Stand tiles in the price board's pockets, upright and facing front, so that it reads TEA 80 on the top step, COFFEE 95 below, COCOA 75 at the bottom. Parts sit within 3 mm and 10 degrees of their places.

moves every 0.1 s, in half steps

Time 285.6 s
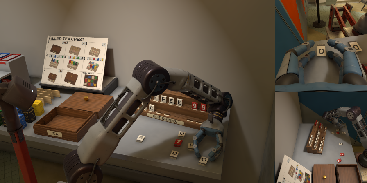C526 R555673461459550424412501548035t518475647i518525647m482525646r482475647e506595475

R500508500
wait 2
Rt500503500i500497500m500497500r500504500
R500500500499500502500t500507500i500493500m500494500r500507500
Rt500510500i500490500m500490500r500507500
Rt500505500i500495500m500496500r500506500
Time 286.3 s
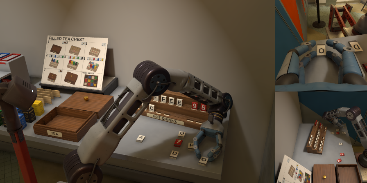C526 R555673461458549423412500548023t518481647i518520647m482521647r482479647e506596475

Rt500505500i500495500m500501500r500501500
Rt500501499i500498499m500496499r500505498
Ri500498499r500505498
R500498500t500501499i500497499m500493499r500506498
R496482505502498494500r500506499
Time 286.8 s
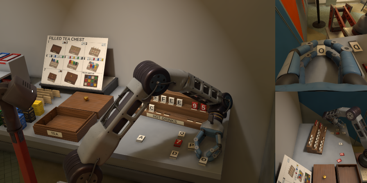C526 R555673461458549423412500548015t518485646i518515646m482521647r482480647e506596475

R491464511507498490500
R482452522519494482500
R473448536529492473500
R462448551538490468500
R458456562543488466500
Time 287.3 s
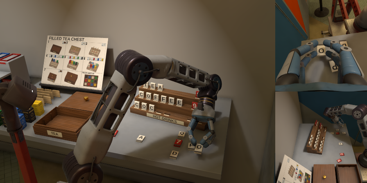C526 R549662469475570434410508543012t518485646i518513645m482520647r482480647e488582470

R455462568545488467500
R453470573548490469500
R451476577550492470500
R449480582551492472500
R447486588552494475500
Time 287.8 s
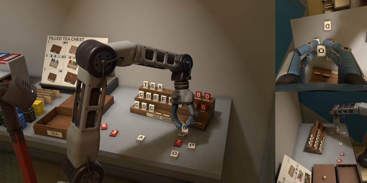C526 R537655491505595471410517540012t518486646i518513645m482520647r482480647e460569458

R447490592553494477500
R445496601554496480500
R445502607555498483500
R443508611556502487500
R445516611554504491500
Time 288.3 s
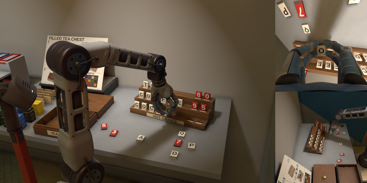C526 R522655520523595519412512546012t518486646i518513645m482520647r482480647e442566447

R454526600545504496500
R465532581535506500500
R479534554521504502500
R491530531509502504500
R498520514
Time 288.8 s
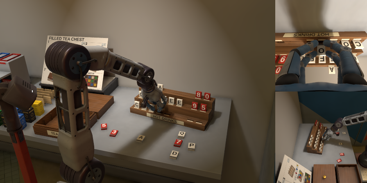C526 R514662539525587543414500551012t518486646i518513645m482520647r482480647e443566449

hold
hold
hold
R499504502499500502500
R499508502498500506500
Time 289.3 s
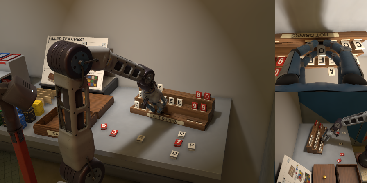C526 R514663540524587543414499551012t518486646i518513645m482520647r482480647e444566449

R500512500
R502514501
R502516501
R500516500
hold
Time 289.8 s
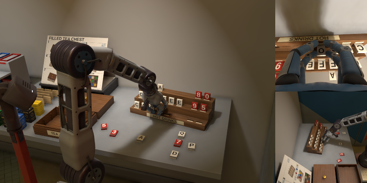C526 R514667540523588542414498551012t518486646i518513645m482520647r482480647e446566452

R500504500
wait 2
R500500500i500501500m500495498r500506498
Rt500498501i500503501m500497499r500503499
R500502500t500493501i500508501m500501499r500499499
Rt500490501i500511501m500504499r500495499
Rm500505499r500495499
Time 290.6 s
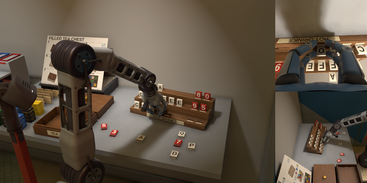C526 R514668540523588542414498551024t518480647i518519646m482522647r482479647e446566452

hold
Rm500502500
hold
hold
hold
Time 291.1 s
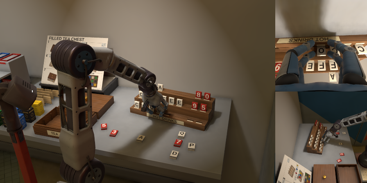C526 R514668540523588542414498551034t518475647i518525647m482525646r482475646e446566452

R496496494
R490490487
R486482477
R482478466497500501500
R474472449484498511500
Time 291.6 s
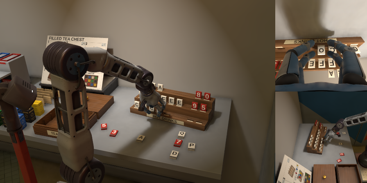C526 R510664534521589540414498551034t518475647i518525647m482525646r482475646e441566446

R466470437470494520500
R465474435461492525500
R469482441457494525500
R473488447452494525500
R476494455449494526500
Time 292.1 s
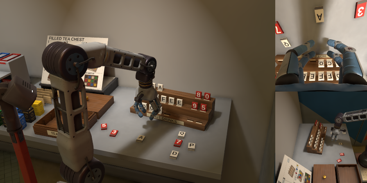C526 R501658516499600504412497547034t518475647i518525647m482525646r482475646e441566446

R479498463450494524500
R482502466450496524500
R484506471450496524500
R486510477451496522500
R489514480451496522500
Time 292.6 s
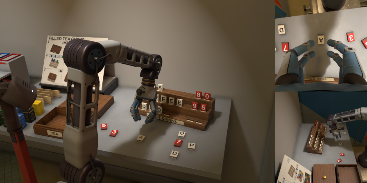C526 R496659507480590460410499544034t518475647i518525647m482525646r482475646e453568461

R490518483451496522500
R490522487449496522500
R493526491452496521500
R496528494457496518500
R497528497463498515500
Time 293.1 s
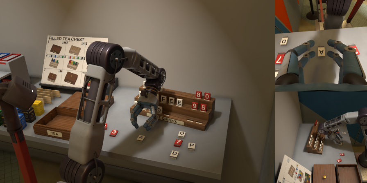C526 R494664503468560426409501541034t518475647i518525647m482525646r482475646e466577482

R499528497473498512500
R499526497485498509500
R498516499493500506500
hold
R500502500500500500500
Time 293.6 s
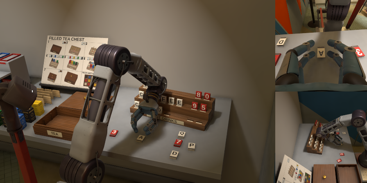C526 R494668502465549420408500540034t518475647i518525647m482525646r482475646e472582490

R500500500
R500502500
R502514501
R502528501
R500526500
R500516500
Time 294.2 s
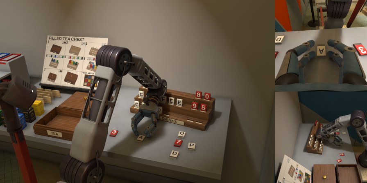C526 R494673502465549420408500540034t518475647i518525647m482525646r482475646e473584492

hold
hold
hold
Rt500504500i500496500m500497500r500503500
R500502500498500499500t500507500i500493500m500494500r500506500
Rt500505500m500490500r500510500
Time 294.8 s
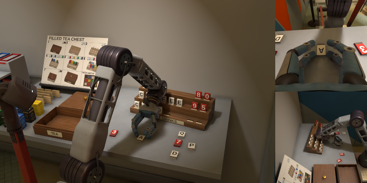C526 R494674502465549420408500540028t518479647i518522647m482524646r482477646e473584493

Rt500505500i500495500m500490500r500504500
Rt500505500i500495500m500495500r500505500
Rt500502499i500497499m500497498r500503499
Rm500497498
R501498498
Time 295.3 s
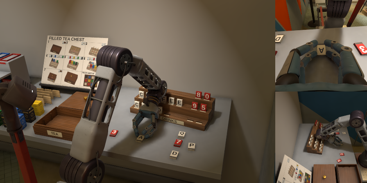C526 R494673502465549420408500540015t518484646i518515646m482521647r482480647e473584493

R502482501506502496500
R502464501515502491500
R506456502526502485500
R508456506536502483500
R512458507544504484500
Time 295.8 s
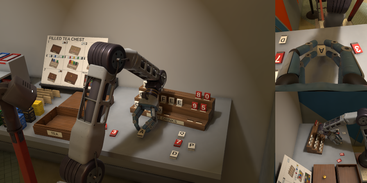C526 R495665503469566431409501542016t518484646i518515646m482521646r482480647e466576481

R515462511549506482500
R520466515550506480500
R523470517548504479500
R524474519548504479500
R526476525551504478500
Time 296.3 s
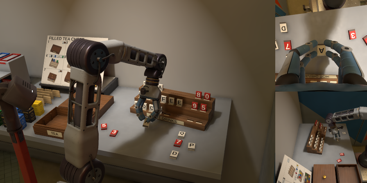C526 R501658509481594470411497546016t518484646i518515646m482521646r482480647e454568461

R528480530550504476500
R531486533548504475500
R537490536548504475500
R541494542548504475500
R545502548547506472500
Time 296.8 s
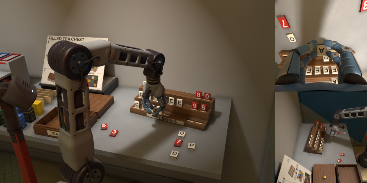C526 R511654520503599515412495547016t518484646i518515646m482521646r482480647e444566448

R547512553544506469500
R545524552538506473500
R538534547529506478500
R527536533516504487500
R514532519506502496500
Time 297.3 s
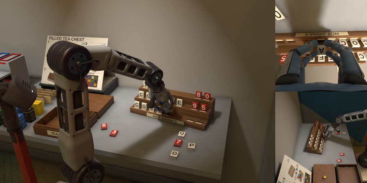C526 R523660533524587543414499551016t518484646i518515646m482521646r482480647e444566449

R505520509
R500510504
hold
hold
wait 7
R500504500
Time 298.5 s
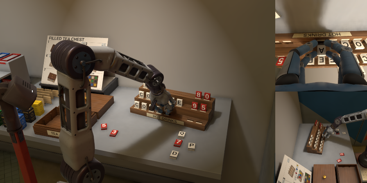C526 R523663535525587543414499551016t518484646i518515646m482521646r482480647e446566450

R503510499
R503512499
R500512500
R499514502
R500516500
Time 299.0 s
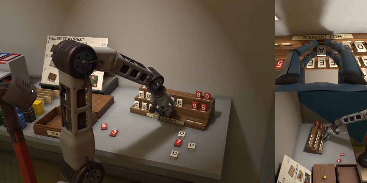C526 R523666535525587543414499551016t518484646i518515646m482521646r482480647e447566451

R500510500
hold
hold
hold
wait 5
R500502500
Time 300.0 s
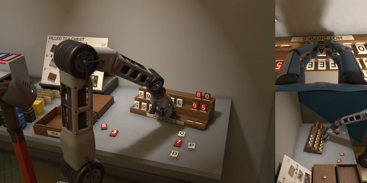C526 R523667535525587543414499551016t518484646i518515646m482521646r482480647e448566452

Rt500497500i500504500m500499499r500500499
R500502500t500493501i500508501m500502500r500497500
Rt500492501i500509501m500504500r500495500
hold
R498500499
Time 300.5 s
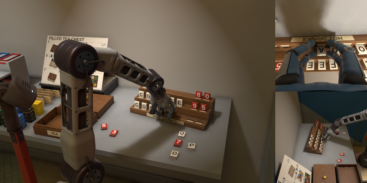C526 R523668535525587543414499551032t518476647i518524647m482524646r482476647e448566452

R496496494
R493490486
R492482473498500499500
R493474460493498501500
R501470442479494508500
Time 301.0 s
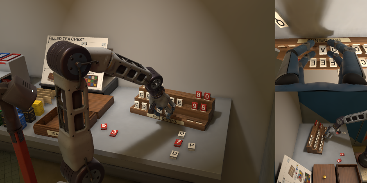C526 R522663527523589540414500550033t518475647i518524647m482525646r482475647e443566448

R510470426465490515500
R516476424454490521500
R520482428448490525500
R523490436446492524500
R524496445444494524500
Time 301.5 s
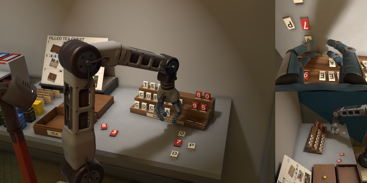C526 R526658507502600499409502542033t518475647i518524647m482525646r482475647e451567453

R523500453444496524500
R522506459444496524500
R521512466443498525500
R520516469443500525500
R520522474444500524500
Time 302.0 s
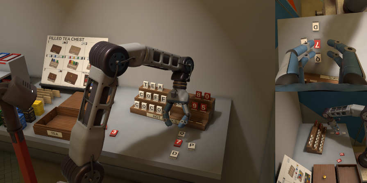C526 R531660495481585450408502539033t518475647i518524647m482525646r482475647e471574469

R518528479447500523500
R515532487453500523500
R511532490461500520500
R508532492472500514500
R503530497483502510500
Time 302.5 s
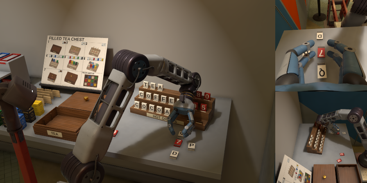C526 R534667491468558425408500539033t518475647i518524647m482525646r482475647e488587485

R503518499491502505500
R502508501497500501500
R500500500
hold
hold
hold
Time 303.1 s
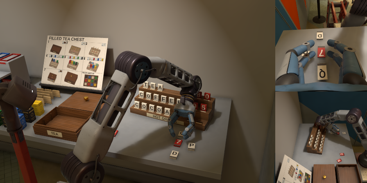C526 R534668491467555423408500539033t518475647i518524647m482525646r482475647e490589487

R500516500
R500528500500502500500
R500526500
R500514500
R500508500
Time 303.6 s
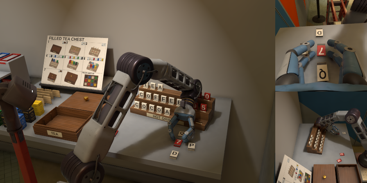C526 R534673491467555424408500540033t518475647i518524647m482525646r482475647e492591488

hold
hold
Rt500502500i500498500m500499500r500502500
R499500502497500501500t500505500i500495500m500495500r500505500
Rt500509500m500492500r500509500
Rt500505500i500495500m500490500r500505500
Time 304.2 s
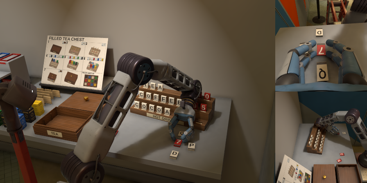C526 R534673491467554423408500540023t518482647i518520647m482521647r482479647e492591488

Rt500505500i500495500m500496500r500505500
Rt500503500i500495500m500501500r500500499
Rt500502499i500497499m500496498r500505498
R501498498501500498500t500501499m500495498
R500482500504500495500
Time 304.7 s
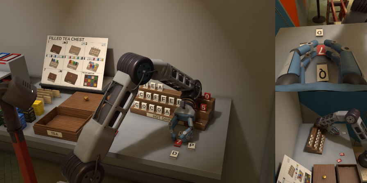C526 R534673491467555423408501540014t518485646i518515646m482520647r482480647e492591488

R501464503512500492500r500505499
R503454503524502489500m500495499
R505454504537502485500
R506456507544502484500
R507460509550502485500
